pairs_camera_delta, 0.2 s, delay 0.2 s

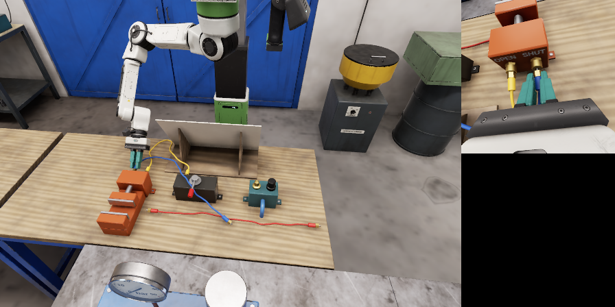R -416 54 1177, -8 99 -9, -99 -7 8, 14. Base. Camera 900, -1 -73 -68

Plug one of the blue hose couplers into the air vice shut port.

position x=-2 y=+13 z=-14 rotation rx=-0.3 ry=-0.1 rz=+0.0 grip=-14 | base forward=+0 left=+0 turn_left=+0.0
